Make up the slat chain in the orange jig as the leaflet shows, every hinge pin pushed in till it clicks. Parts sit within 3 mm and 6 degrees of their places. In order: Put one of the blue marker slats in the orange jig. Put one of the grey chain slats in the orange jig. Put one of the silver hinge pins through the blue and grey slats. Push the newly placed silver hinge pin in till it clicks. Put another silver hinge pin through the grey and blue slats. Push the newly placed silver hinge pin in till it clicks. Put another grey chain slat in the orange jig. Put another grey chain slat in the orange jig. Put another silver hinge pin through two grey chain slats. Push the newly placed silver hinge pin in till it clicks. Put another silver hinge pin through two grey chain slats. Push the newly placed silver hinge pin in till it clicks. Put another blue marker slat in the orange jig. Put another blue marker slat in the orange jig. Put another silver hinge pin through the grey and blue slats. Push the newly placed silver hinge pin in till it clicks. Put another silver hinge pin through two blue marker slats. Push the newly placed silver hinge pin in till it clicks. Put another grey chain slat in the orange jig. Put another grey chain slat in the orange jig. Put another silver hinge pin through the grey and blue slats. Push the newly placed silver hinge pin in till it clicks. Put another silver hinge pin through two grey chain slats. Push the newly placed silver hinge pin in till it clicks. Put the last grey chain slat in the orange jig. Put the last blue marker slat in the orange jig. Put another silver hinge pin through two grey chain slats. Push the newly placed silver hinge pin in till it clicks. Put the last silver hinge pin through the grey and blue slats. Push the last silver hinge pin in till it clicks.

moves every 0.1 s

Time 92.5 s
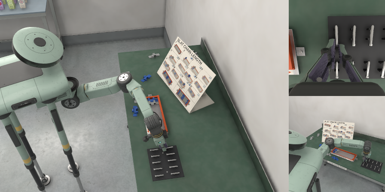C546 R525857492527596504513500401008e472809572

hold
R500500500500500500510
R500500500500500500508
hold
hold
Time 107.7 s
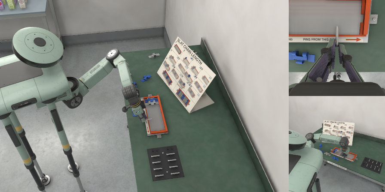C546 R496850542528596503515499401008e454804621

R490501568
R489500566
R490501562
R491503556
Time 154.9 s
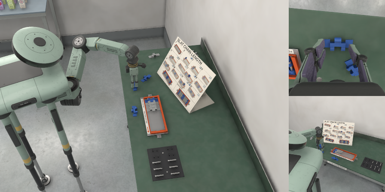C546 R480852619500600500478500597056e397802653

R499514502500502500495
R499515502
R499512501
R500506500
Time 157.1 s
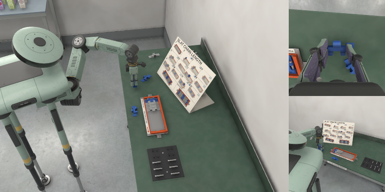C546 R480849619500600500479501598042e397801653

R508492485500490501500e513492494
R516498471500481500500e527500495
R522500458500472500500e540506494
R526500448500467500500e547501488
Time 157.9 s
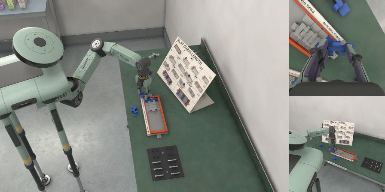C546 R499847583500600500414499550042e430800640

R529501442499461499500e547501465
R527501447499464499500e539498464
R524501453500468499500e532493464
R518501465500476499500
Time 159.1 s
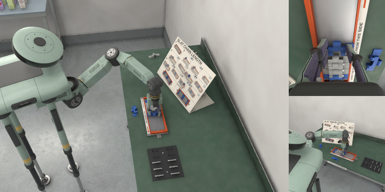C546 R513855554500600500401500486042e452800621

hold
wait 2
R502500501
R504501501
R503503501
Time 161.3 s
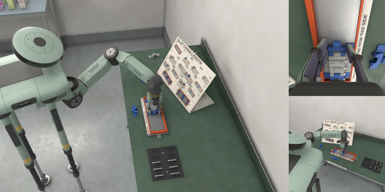C546 R514856558500600500401500486046e451801623

hold
hold
R500496500
R500484501
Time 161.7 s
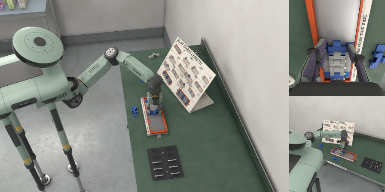C546 R513855558500600500401500486050e451801623

R499476501500501500500
R496480501500506500500
R491488502500514500506
R485494503500525500500
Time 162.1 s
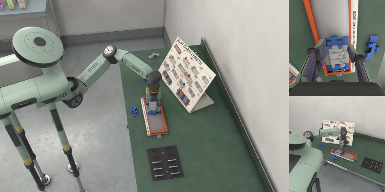C546 R511848559500600500400500501052e449798623

R479497504500534500500
R475499505500540500500
R474500505500542500500
R473501505500543501500e493516516
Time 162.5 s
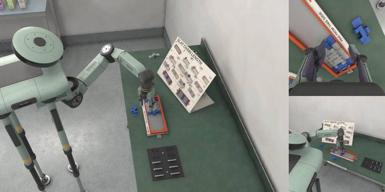C546 R500847561501600500418501557056e445801630

R473500505501543501500e494518515
R473500505501543501500
R474502505500542501500
R476504504500540501500e488505513
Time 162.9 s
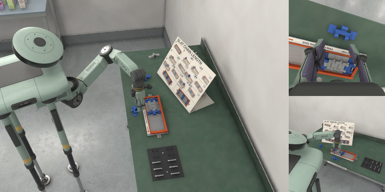C546 R489848563500600500467500594056e442808636

R480508504500534500500e487501511
R485512503500524500500
R492513501500513501500
R497508501500505501500
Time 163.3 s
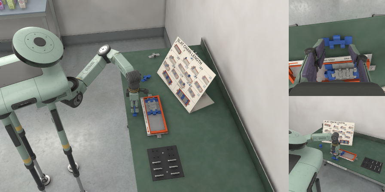C546 R483852564500600500497500600056e438811640

hold
R500500500500500500500
hold
R499502500500498500500
R496505500500494500500
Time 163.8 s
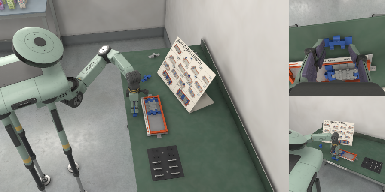C546 R483853564500600500497500600056e438811640

R495509500500493500500
R497512500500495500500
R499512500500498500495
R500509500
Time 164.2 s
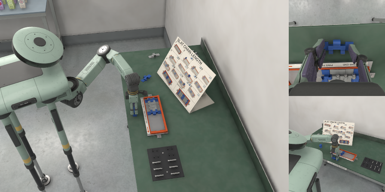C546 R482857564500600500490500599056e437812641

R500506500
hold
hold
R500499500500500500485
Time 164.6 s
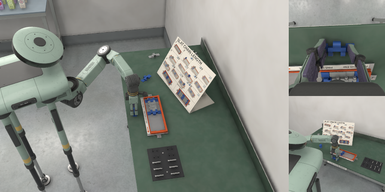C546 R482859564500600500490500599051e437813641

hold
R500500500
hold
hold
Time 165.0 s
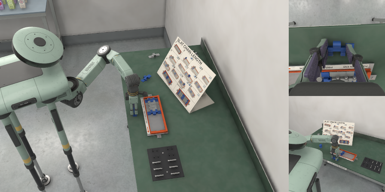C546 R482859564500600500490500599043e437813641

R500500500500500500491
hold
hold
R500492500
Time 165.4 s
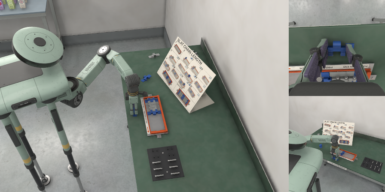C546 R482859564500600500490500599042e437813641

R500482500
R500475500
R500475500
R504483498500495500500
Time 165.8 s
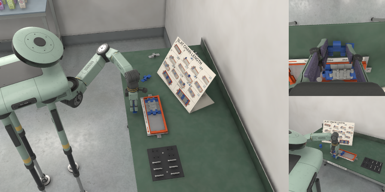C546 R482849564500600500490500599042e437808640

R508492496500489500500
R515497493500479500500
R520499489500470500500
R526500487500463500500e513485482
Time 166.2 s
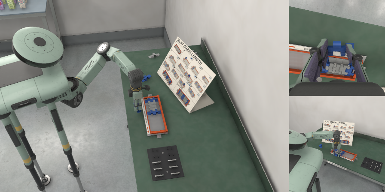C546 R488847561500600500461500592042e439802635

R528500486500461499500e515489481
R529500486500459499500e520500482
R528500486500459499500e519500481
R528500486500459499500e516494479
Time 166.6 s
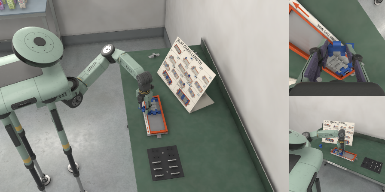C546 R500847555499600500416499554042e447800627

R529500486500459499500e519501479
R527500486500461499500e519505480
R524502488500465500500
R517502492500475499500
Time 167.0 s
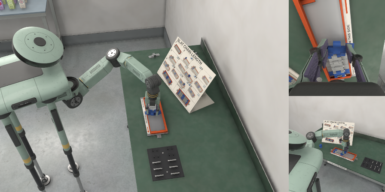C546 R511848549499600500400499500042e454800618

R510504494500485499500
R504511498500493499500
R502517499
R500517500499500500500
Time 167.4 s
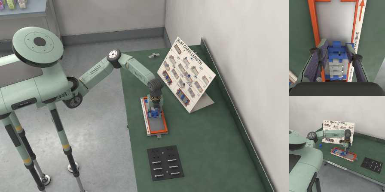C546 R514852548500600501401500485042e456801616

R499512500
hold
R500501500
R500500500
hold
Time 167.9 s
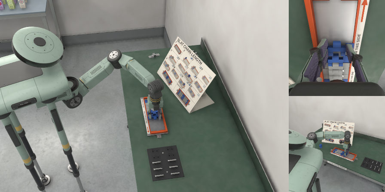C546 R514855548500600500401500486042e456802617

hold
R502500501
R504501502
R504503502
R501504501
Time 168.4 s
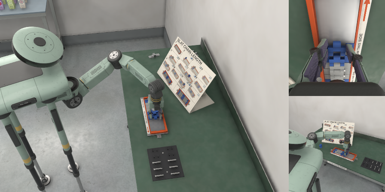C546 R515856548500600500401500486042e456803617

R500504503
R500503505
R500501506
R500500506
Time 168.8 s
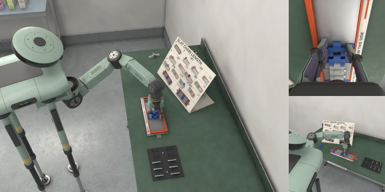C546 R515857550500600499401500486042e456803618

R500500506
R500501506
hold
hold
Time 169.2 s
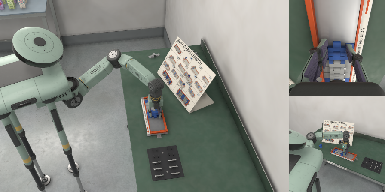C546 R514857552500600499401500486042e455803619

hold
R501501501501500500510
R501501501501500500508
hold
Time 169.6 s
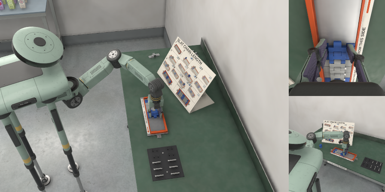C546 R515857552500600500401500486050e455803619

hold
R499493500
R499481500
R500476498500503500470
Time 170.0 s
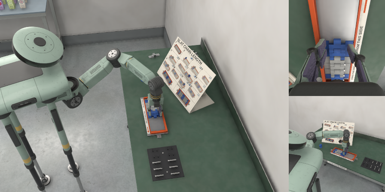C546 R515852552500600500401500486049e454802619

R501480494499508500500
R502488489499518500500
R503495483498529500500
R504498477498538500500
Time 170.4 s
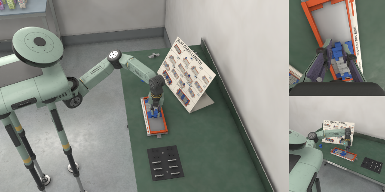C546 R515847546500600498402500519020e456801615

R504499473498544501500
R504500472497547502500e519516478
R504501472497548502500e519516476
R505501472498548502500e517513473
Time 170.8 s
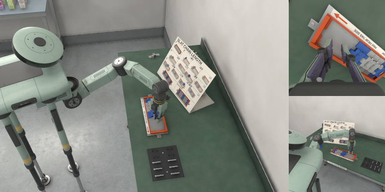C546 R517847535495600496437500577020e464807606

R504500472498548502500
R504500472499548502500
R504500472499548502500e510498465
R504500472500548502500e507494464
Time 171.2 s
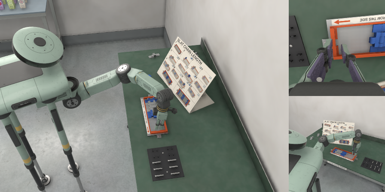C546 R519847522489599500503500600020e470809592

R504500473500548502500
R505500472501549502500
R505501472501548502500
R504500472502548502500e499492460
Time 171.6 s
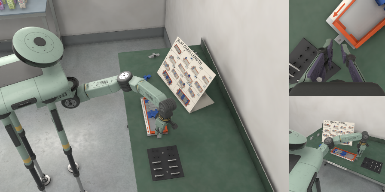C546 R521847511489599510567500574020e473809575

R505500472502549502500e497491460
R505499472502549501500
R505500473502548500500
R505500473503548500500
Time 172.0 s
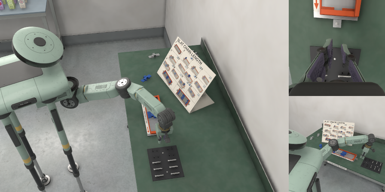C546 R523847499498598519599500512020e471807559

R506499472503549500500
R506500472502548499500
R505500472502548499500
R505500472502548498500
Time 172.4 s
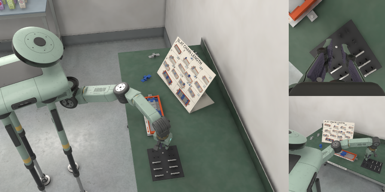C546 R525847487512597519583500444020e469807549

R506500471502549498500
R506502472502547497500
R504505474501542497500
R503510480500535498500
